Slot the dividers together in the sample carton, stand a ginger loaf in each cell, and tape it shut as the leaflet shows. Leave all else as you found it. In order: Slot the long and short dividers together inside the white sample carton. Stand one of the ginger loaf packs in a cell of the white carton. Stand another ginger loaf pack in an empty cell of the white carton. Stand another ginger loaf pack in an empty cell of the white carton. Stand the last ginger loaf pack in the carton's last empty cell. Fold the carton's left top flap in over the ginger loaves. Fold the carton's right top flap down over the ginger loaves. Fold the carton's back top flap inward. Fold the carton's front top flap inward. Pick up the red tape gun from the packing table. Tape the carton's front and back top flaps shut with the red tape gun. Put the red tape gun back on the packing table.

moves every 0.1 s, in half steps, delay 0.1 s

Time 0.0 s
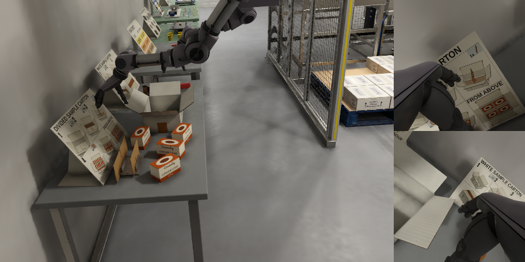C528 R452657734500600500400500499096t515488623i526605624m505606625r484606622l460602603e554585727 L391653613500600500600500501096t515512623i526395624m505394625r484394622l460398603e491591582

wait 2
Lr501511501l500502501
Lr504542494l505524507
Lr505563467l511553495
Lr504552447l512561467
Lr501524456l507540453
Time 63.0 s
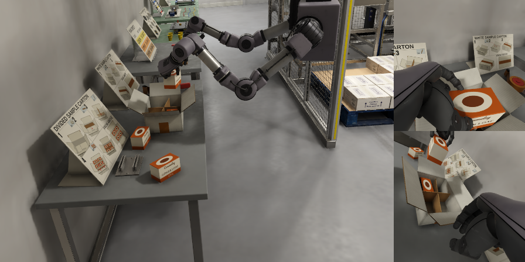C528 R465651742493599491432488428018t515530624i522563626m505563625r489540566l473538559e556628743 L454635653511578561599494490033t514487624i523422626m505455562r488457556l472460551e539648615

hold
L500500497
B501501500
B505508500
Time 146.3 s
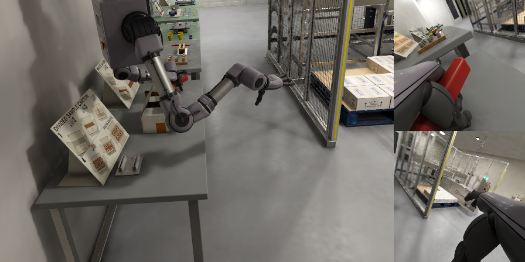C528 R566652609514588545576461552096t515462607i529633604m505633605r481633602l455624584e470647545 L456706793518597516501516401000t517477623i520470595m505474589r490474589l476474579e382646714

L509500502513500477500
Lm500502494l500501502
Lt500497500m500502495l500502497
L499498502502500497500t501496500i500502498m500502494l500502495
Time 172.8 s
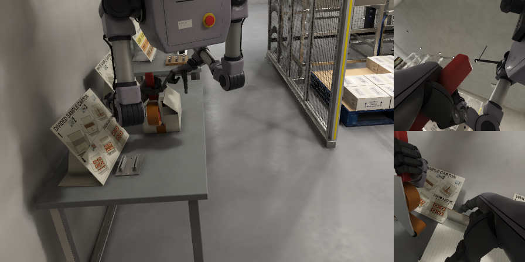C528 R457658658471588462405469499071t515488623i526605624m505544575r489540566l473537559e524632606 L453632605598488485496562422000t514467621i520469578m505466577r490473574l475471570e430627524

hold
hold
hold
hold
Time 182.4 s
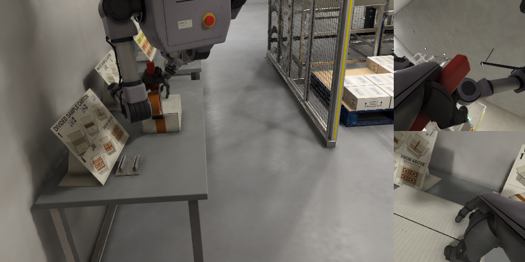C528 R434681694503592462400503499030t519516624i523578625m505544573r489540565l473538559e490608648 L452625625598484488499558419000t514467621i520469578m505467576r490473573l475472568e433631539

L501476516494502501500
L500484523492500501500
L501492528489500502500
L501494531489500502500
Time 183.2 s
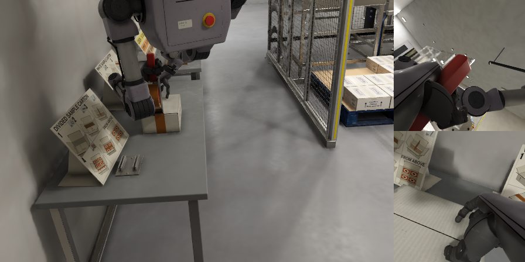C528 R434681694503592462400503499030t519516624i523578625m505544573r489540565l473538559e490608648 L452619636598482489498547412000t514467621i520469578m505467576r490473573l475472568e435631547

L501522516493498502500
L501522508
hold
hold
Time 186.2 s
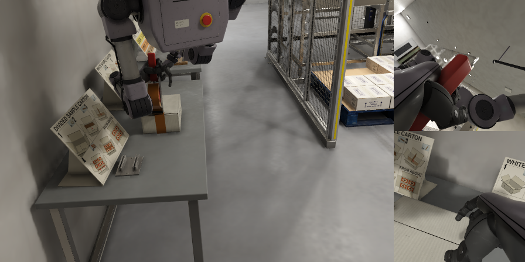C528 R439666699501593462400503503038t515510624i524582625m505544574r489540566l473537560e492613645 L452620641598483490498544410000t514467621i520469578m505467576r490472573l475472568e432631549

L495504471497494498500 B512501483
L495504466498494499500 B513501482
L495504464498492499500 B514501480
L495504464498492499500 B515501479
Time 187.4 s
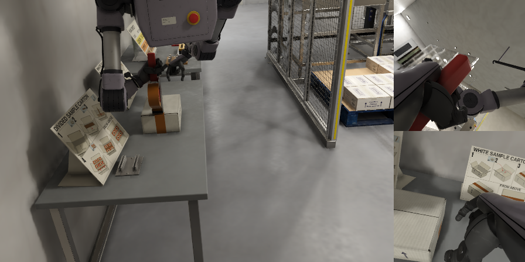C528 R455666722494593463402503522038t515510624i524582625m505544574r489540566l473537560e498613660 L452620641598483490498544410000t514467621i520469578m505467576r490472573l475472568e411622547

L496504459498492499500 B516501478
L495502461497492498500 B516501478
L495502464497492498500 B515501479
L495504464498492499500 B514501480
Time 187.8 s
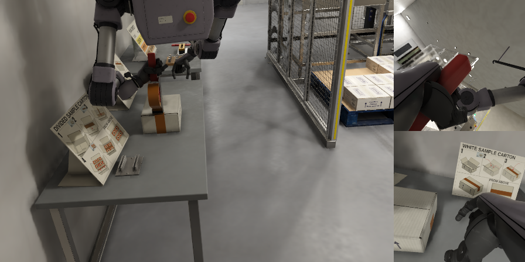C528 R463666730492593463404503529038t515510624i524582625m505544574r489540566l473537560e501613664 L452620641598483490498544410000t514467621i520469578m505467576r490472573l475472568e402616548

L495504464498492499500 B514501481
L496502469497494498500 B513501483
L496502472497494498500 B512501484
L496504472498494499500 B510501485
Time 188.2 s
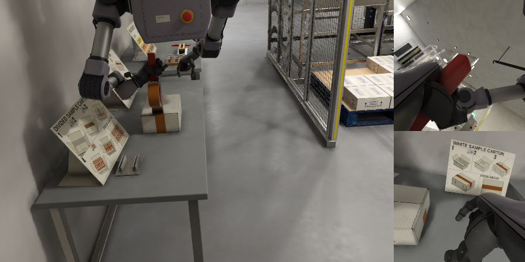C528 R469666736490593464406503534038t515510624i524582625m505544574r489540566l473537560e503613668 L452620641598483490498544410000t514467621i520469578m505467576r490472573l475472568e395610552

L497504475 B510501486
L497502478498496499500 B509500488
L496502482 B507500490
L498504483500496497500 B506500492
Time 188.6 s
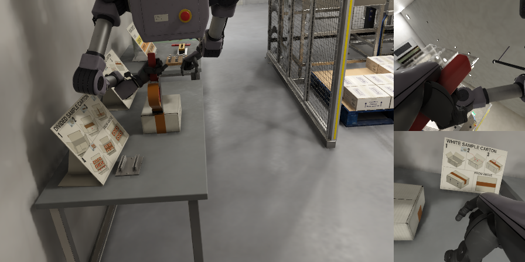C528 R474666740488593464408503538038t515510624i524582625m505544574r489540566l473537560e505613671 L452620641598483490498544410000t514467621i520469578m505467576r490472573l475472568e390606555

L498504486 B504501494
L499502492 B503501496
B502500497
hold
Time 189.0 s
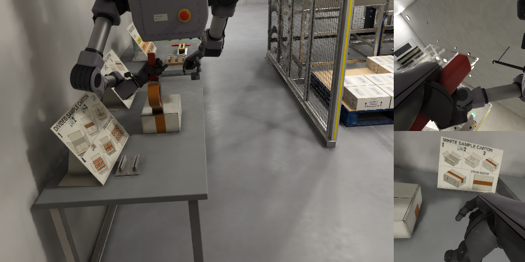C528 R476666742487593464408503540038t515510624i524582625m505544574r489540566l473537560e506613672 L452620641598483490498544410000t514467621i520469578m505467576r490472573l475472568e387604557

L501504498
hold
hold
hold
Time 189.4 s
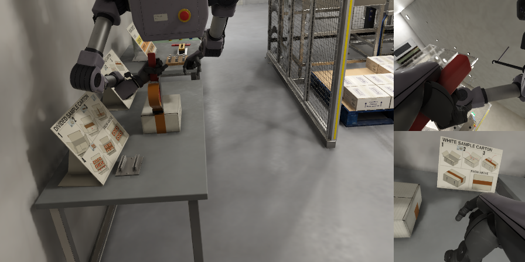C528 R476666742487593464408503540038t515510624i524582625m505544574r489540566l473537560e506613672 L452620641598483489498545411000t514467621i520469578m505467576r490472573l475472568e388604557

L501506506497500500500
L499514514496498499500
L499514532494498498500
L499514547491500498500
L499512557
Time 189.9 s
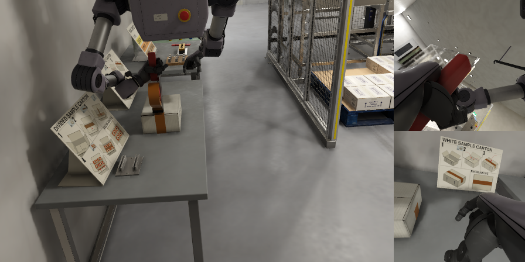C528 R476666742487593464408503540038t515510624i524582625m505544574r489540566l473537560e506613672 L452620645598484490498543410000t514467621i520469578m505467576r490472573l475472568e388606559

L498512559494500495500
L498512559494500495500
L498512559494500495500
L498512559494500495500
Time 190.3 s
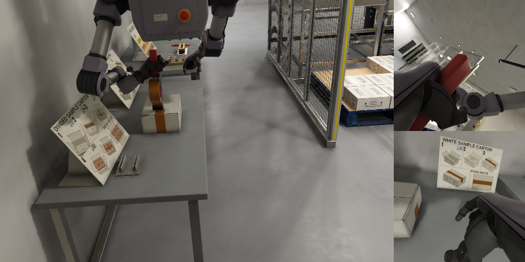C528 R476666742487593464408503540038t515510624i524582625m505544574r489540566l473537560e506613672 L452620657598484491498539408000t514467621i520469578m505467576r490472573l475472568e389612566

L499512557495500494500
L499512557495500494500
L499512557495500494500
L501512558495500494500
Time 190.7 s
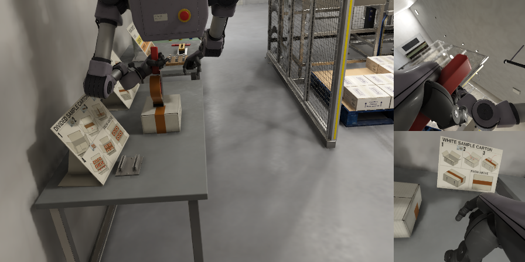C528 R476666742487593464408503540038t515510624i524582625m505544574r489540566l473537560e506613672 L452620670598484491498535406000t514467621i520468578m505467576r490473573l475472568e392619574

L501512558496500495500
L499512557496500495500
L499512557496500495500
L499512557494500495500
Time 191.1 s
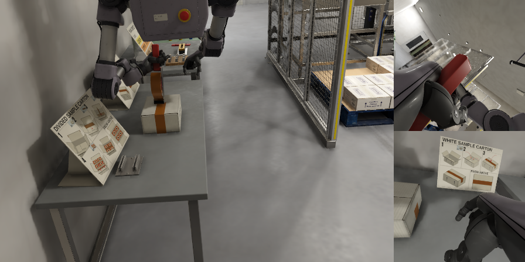C528 R476666742487593464408503540038t515510624i524582625m505544574r489540566l473537560e506613672 L451621682598483492498531405000t514467621i520468578m505467576r490473573l475472568e395624584

L502514557491498496500
L500514556489498494500
L500516556489500494500
L500516556488500496500
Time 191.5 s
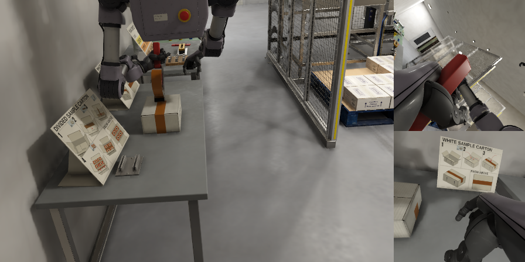C528 R476666742487593464408503540038t515510624i524582625m505544574r489540566l473537560e506613672 L451621695598482495499522402000t514467621i520468578m505467576r490473573l475472568e399628593

L501518558488500496500
L502518557491500496500
L500520556492500497500
L502520554492500497500
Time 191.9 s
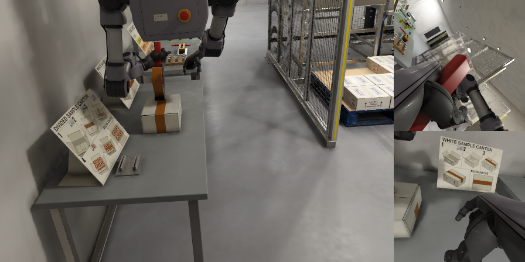C528 R476666742487593464408503540038t515510624i524582625m505544574r489540566l473537560e506613672 L451623708598481497499509400000t514467621i520468579m505467576r490473573l475472568e403630603

L502520554492500497500
L502520554492500497500
L502520554494500498500
L502520554494500498500
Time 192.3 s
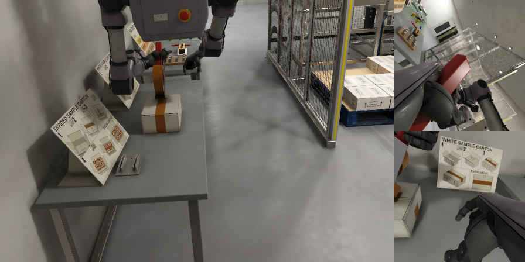C528 R476666742487593464408503540038t515510624i524582625m505544574r489540566l473537560e506613672 L451626720598480500499497400000t515467621i520468579m505467576r490473572l475472568e406632614

L500518556494500498500
L502516554494500498500m500500492
L500516553494500498500
L502518547494500498500
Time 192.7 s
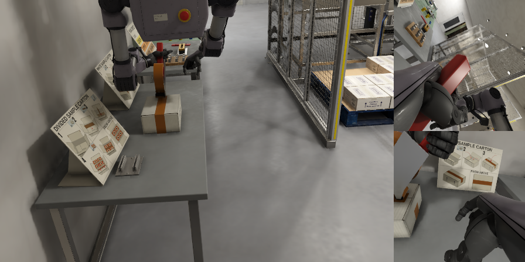C528 R476666742487593464408503540038t515510624i524582625m505544574r489540566l473537560e506613672 L451629732598480502499486401000t515467621i520468579m505467576r490473572l475472568e408631625

L500520540496498499500
L500520536496498499500
L500520536494500498500
L499520534494500498500
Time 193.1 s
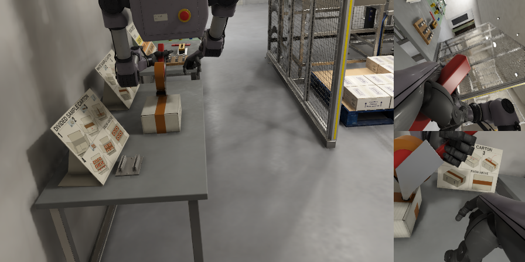C528 R476666742487593464408503540038t515510624i524582625m505544574r489540566l473537560e506613672 L451632742598480504499476403000t515467621i520468579m505467576r490473572l475472568e409630634

L499518534496500499500
L502518534494500501500
L501518531496500499500
L500514520500500500500
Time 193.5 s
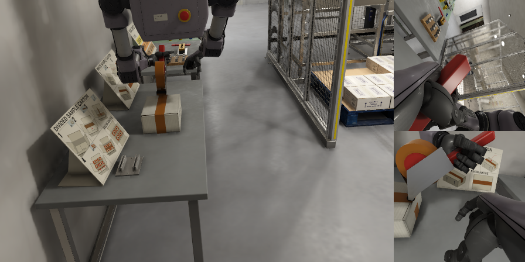C528 R476666742487593464408503540038t515510624i524582625m505544574r489540566l473537560e506613672 L451636750598480506499467405000t514468621i520468578m505467576r490473572l475472568e410628642

hold
hold
L500498500497498500500
hold
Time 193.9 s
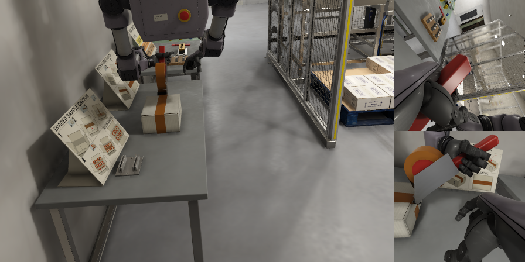C528 R476666742487593464408503540038t515510624i524582625m505544574r489540566l473537560e506613672 L451638752598479506499468405000t514468621i520469578m505467576r490473572l475472568e409627645

L500500500496500502500
hold
L502498501496500502500
hold
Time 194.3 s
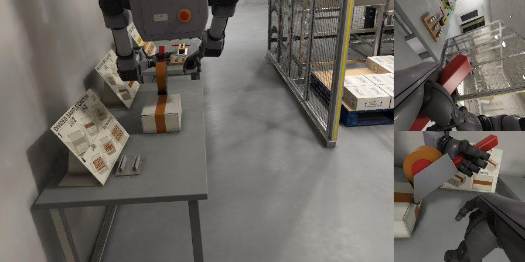C528 R476666742487593464408503540038t515510624i524582625m505544574r489540566l473537560e506613672 L451638752598479506499467405000t514468621i520469578m505467576r490473572l475472568e409627644

L500500500
hold
L499500502
L500506507493500502500
L499516514486500502500
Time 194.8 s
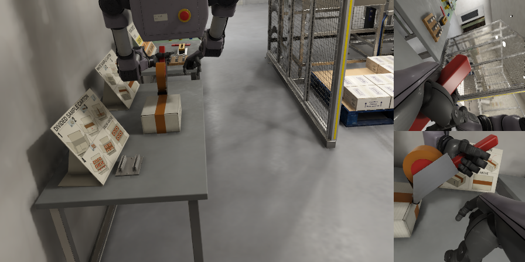C528 R476666742487593464408503540038t515510624i524582625m505544574r489540566l473537560e506613672 L451638752598479507499467406000t514468621i520469578m505467576r490473572l475472568e409627644

L501522518483500502500
L501526518483500502500
L499526514483500502500
L500524507484500501500
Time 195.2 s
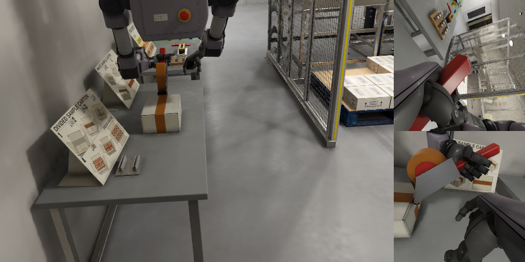C528 R477666742487593464408503540038t515510624i524582625m505544574r489540566l473537560e506613672 L451642756598480508499460409000t514468621i520469578m505467576r490473573l475472568e410625648

L499520494484500501500
L499518479484500501500
L501520473
L501524478489498502500
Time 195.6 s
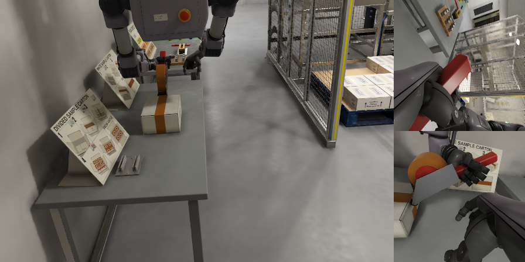C528 R477666742487593464408503540038t515510624i524582625m505544574r489540566l473537560e506613672 L451646755598480508498454411000t514468621i520469578m505466576r490472573l475472568e409625649

L500526487
L499528492
L498524493
hold
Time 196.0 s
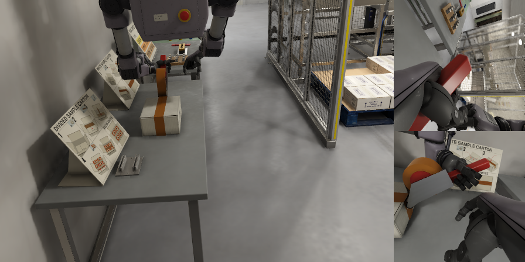C528 R477666742487593464408503540038t515510624i524582625m505544574r489540566l473537560e506613672 L451651752598480509498452412000t514468621i520469578m505466576r490472573l475472568e409626647

hold
hold
L502490481503498502500
L501480463513498503500
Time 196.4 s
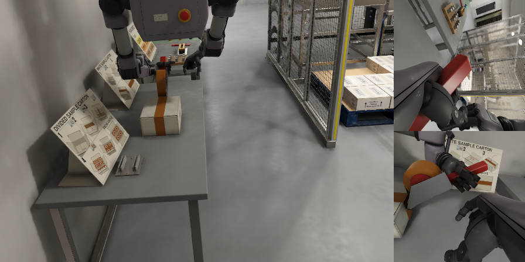C528 R477666742487593464408503540038t515510624i524582625m505544574r489540566l473537560e506613672 L451652752598480509498453412000t514468621i520469578m505466576r490472573l475472568e409626647

L500476454516500502500
L500474454517500501500
L501472456517498501500
L501474456517498501500
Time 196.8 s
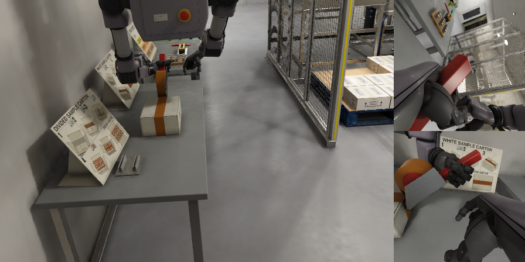C528 R476666742487593464408503540038t515510624i524582625m505544574r489540566l473537560e506613672 L451647744598480505498468405000t514468621i520469578m505466576r490472573l475472568e408629638

L500474454517500501500
L498476456517500501500
L499476459517500501500
L501478463514498501500
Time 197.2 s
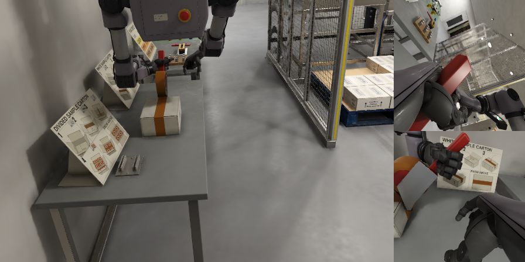C528 R477666742487593464408503540038t515510624i524582625m505544574r489540566l473537560e506613672 L451641735598479501498486401000t514468621i520469578m505466576r490472573l475472568e407630630

L499488474507498500500
L499496492500500500500
L499498517
L499494537492498501500
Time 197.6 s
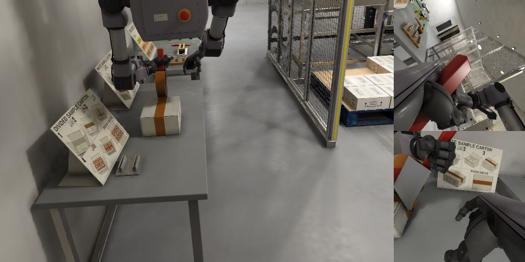C528 R476666742487593464408503540038t515510624i524582625m505544574r489540566l473537560e506613672 L451637730598479499498496400000t514468621i520469578m505467576r490473573l475472568e406631626

L500490550489498502500
L498490549
L500496530
L500498510
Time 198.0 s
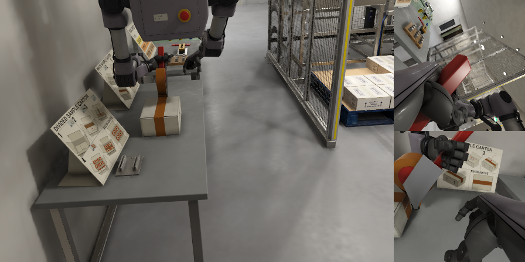C528 R477666742487593464408503540038t515510624i524582625m505544574r489540566l473537560e506613672 L451636739598478500499492400000t514468621i520469578m505467576r490473573l475472568e406630634

hold
hold
L496466502498500506500
L489442502499500514500
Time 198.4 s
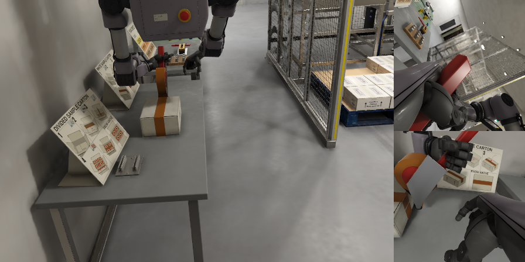C528 R476666742487593464408503540038t515510624i524582625m505544574r489540566l473537560e506613672 L451636740598479501499492400000t514468621i520469578m505467576r490473573l475472568e406629635

L472468501501502531500
L456514502503502545500
L448538503506502552500
L448548503506504558500
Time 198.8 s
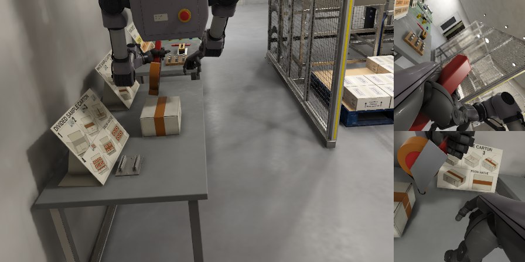C528 R477666742487593464408503540038t515510624i524582625m505544574r489540566l473537560e506613672 L445632740600499500500494400000t514468621i520469578m505467576r490473573l475472568e403629634

L448552503507504560500
L452550504505502556500
L469532501502502537500
hold
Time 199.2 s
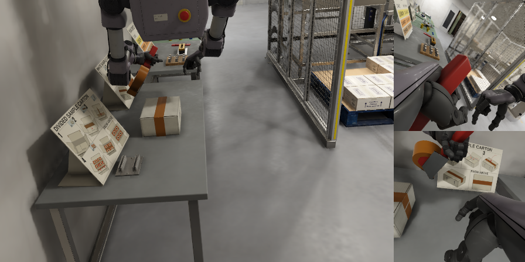C528 R476666742487593464408503540038t515510624i524582625m505544574r489540566l473537560e506613672 L434644741592539499499500400000t514468621i520469578m505466576r490472573l475472568e399628636

L499500502498500506500
hold
hold
B501500499
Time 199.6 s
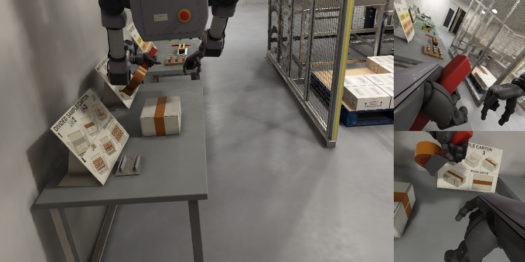C528 R477666742487593464408503540038t515510624i524582625m505544574r489540566l473537560e506613672 L432646741590544499498500400000t514468621i520468578m505466576r490472573l475472568e399628636

B508498494
B521494485
B535489475
B546485467
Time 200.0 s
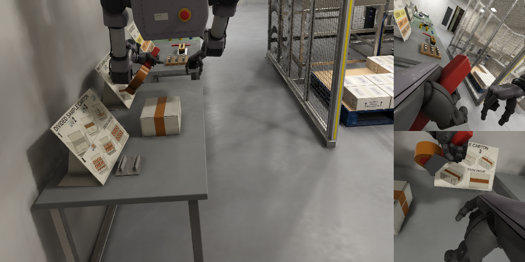C528 R482667747486592465410503543038t515510624i524582625m505544574r489540566l473537560e509613676 L437646747590544496496500400000t514468621i520468578m505466576r490472573l475472568e400628641

B552483462
B554483460
B553483461
B545486467
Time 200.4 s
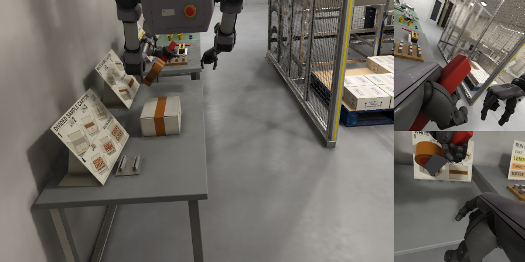C528 R505666768482593467415503553038t515510624i524582625m505544574r489540566l473537560e522613692 L461646773589544486484500401000t514468621i520468578m505466576r490472573l475472568e411628670

B534490475
B521494484
L497500498 B496501503
B482504513
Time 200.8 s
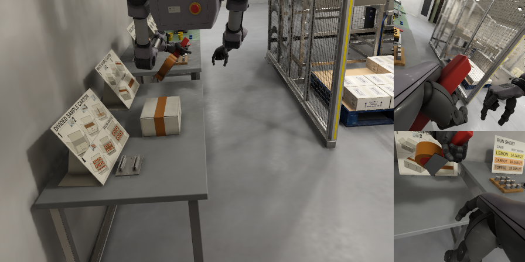C528 R519666779480593468419503559038t515510624i524582625m505544574r489540566l473537560e533613704 L476646787587544480477501403000t514468621i520468578m505466576r490472573l475472568e420628691

R490506487 B482504512
hold
hold
hold
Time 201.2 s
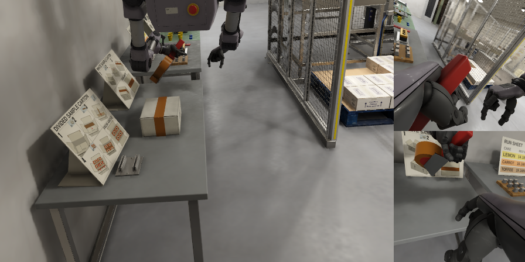C528 R513666773481593467417503556038t515510624i524582625m505544574r489540566l473537560e529613699 L469646780588544482480500402000t514468621i520468578m505466576r490472573l475472568e417628683

L497500498
hold
hold
hold
